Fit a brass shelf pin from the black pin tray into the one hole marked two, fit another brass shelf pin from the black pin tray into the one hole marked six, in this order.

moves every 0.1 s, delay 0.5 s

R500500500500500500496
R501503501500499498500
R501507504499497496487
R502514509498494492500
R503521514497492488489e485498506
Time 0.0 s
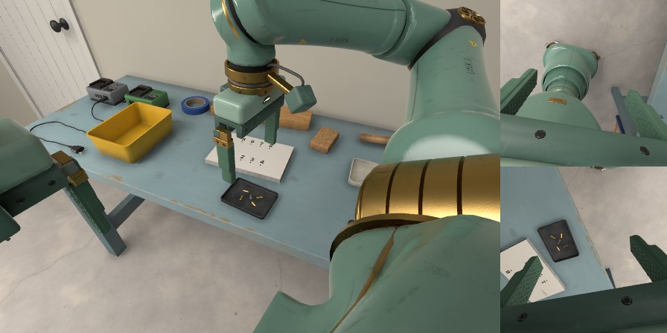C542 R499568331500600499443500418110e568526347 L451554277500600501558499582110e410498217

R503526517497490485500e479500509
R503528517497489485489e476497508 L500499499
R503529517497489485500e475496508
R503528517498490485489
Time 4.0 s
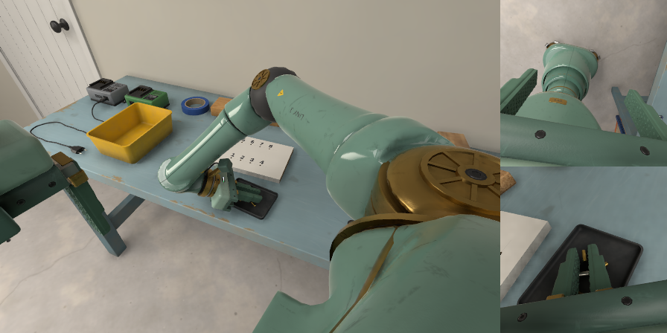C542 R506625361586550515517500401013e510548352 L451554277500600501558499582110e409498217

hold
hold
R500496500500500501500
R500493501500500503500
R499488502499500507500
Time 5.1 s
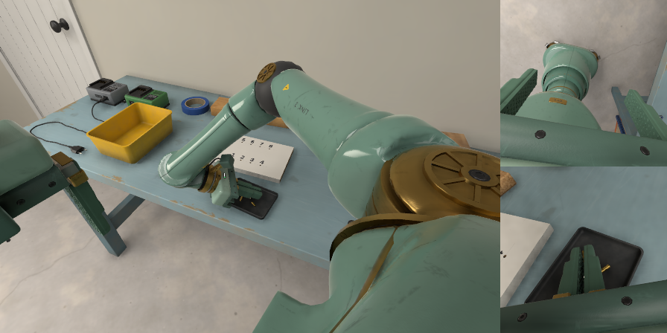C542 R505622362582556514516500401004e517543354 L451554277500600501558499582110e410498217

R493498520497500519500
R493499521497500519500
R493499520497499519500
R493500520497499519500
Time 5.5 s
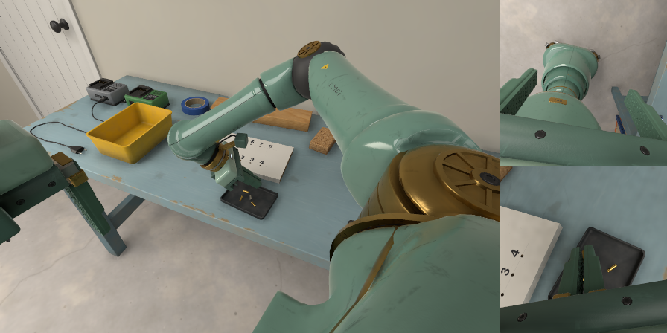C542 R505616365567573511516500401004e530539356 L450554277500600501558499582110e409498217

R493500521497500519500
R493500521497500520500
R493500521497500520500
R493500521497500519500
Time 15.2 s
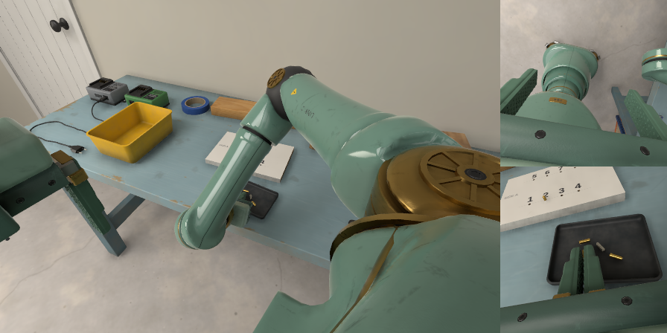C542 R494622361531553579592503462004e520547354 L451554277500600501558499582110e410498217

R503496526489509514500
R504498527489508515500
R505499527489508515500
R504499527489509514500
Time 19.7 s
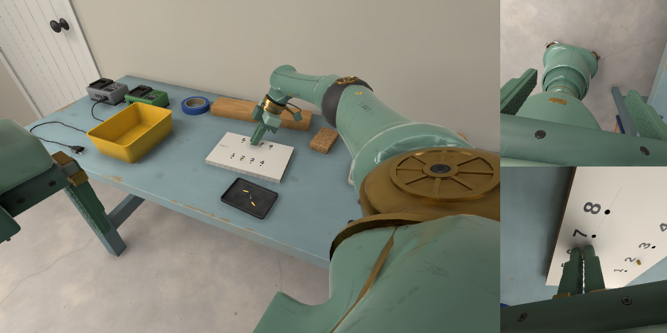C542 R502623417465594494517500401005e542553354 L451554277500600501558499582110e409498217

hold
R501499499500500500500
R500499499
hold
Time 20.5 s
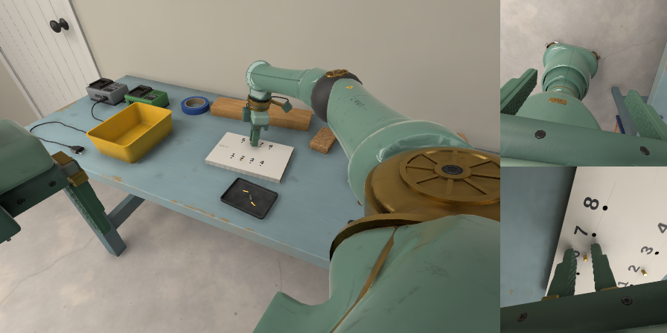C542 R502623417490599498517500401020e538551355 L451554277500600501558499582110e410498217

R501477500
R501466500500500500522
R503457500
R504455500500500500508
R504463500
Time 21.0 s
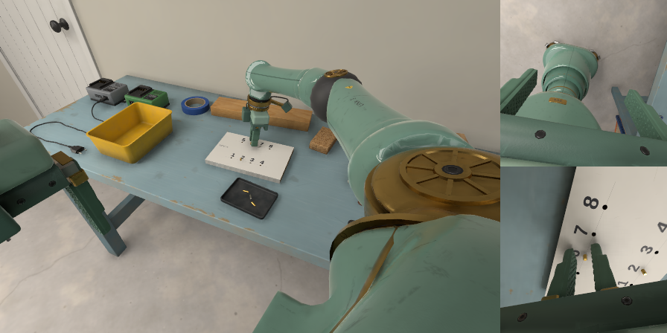C542 R502623417490599498517500401020e538550355 L451554277500600501558499582110e409498217

R503474500
R501487499
R500495499
hold
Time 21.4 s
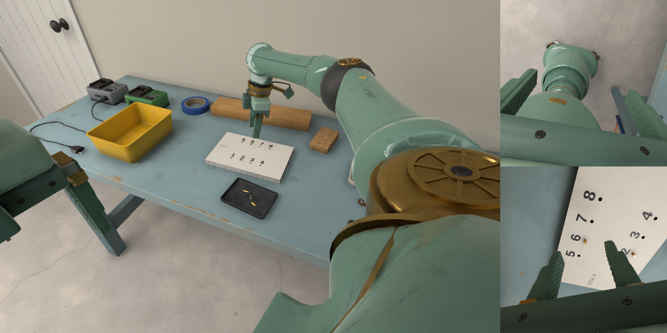C542 R503608418490599499517500401060e543543355 L451554277500600501558499582110e410498217

hold
hold
hold
hold
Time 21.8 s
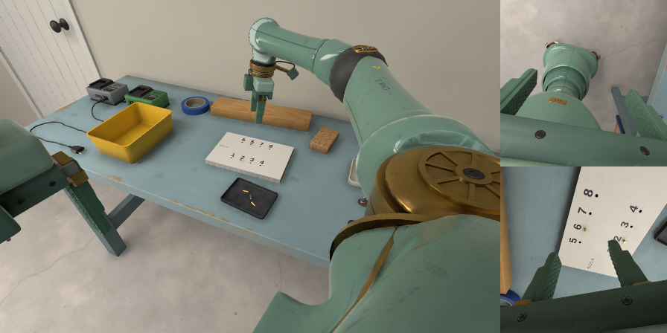C542 R503598418490599498517500401060e544541355 L451554277500600501558499582110e410498217

hold
hold
hold
hold
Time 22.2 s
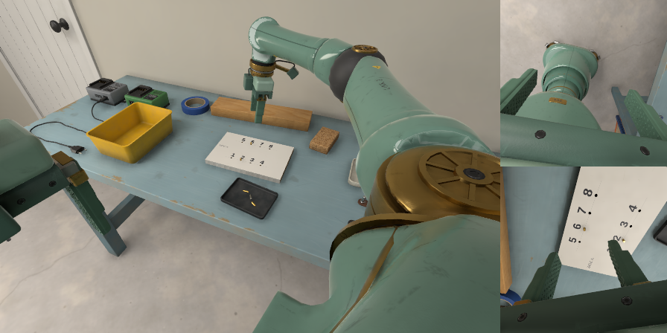C542 R503598418490599498517500401060e544541355 L451554277500600501558499582110e410498217

hold
hold
hold
hold
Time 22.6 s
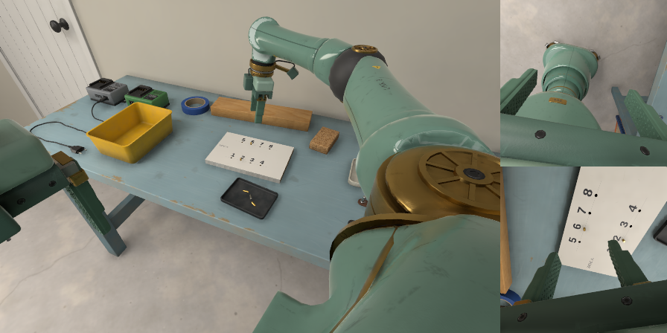C542 R503598418490599498517500401060e544541355 L451554277500600501558499582110e410498217

done
